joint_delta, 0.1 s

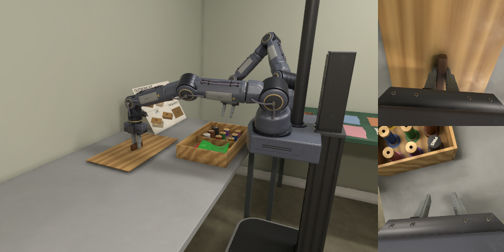R joints 52 36 27 110 -18 37 -97, 393 -306 89, 6 40 -91, 99 -16 0, 46. L joints 9 84 14 24 -36 72 -87, 691 247 27, 0 0 -100, -100 1 0, 18. Torso joints 580. Base. Camera -59 1230 510, 40 -86 -30, -91 -42 1

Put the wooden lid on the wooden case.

L500491500512500498504482 B500500500
